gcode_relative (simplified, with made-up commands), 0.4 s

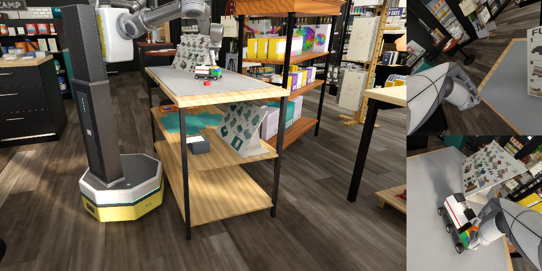R 496 -422 949, 3 -2 -100, 67 74 1, 3, tips 17 37 122, 19 64 124, 7 49 68, -11 47 60. L 558 276 1150, 0 1 -100, -82 -57 0, 0, tips 17 -40 134, 17 -61 135, 7 -47 80, -11 -43 71. Base. Camera -815 -1491 1167, 69 61 -38, 66 -75 -2

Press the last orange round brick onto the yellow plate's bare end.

T1 G91 G1 X-0.6 Y0.2 Z-2.5 A0.0 B0.0 C0.0 S0.0
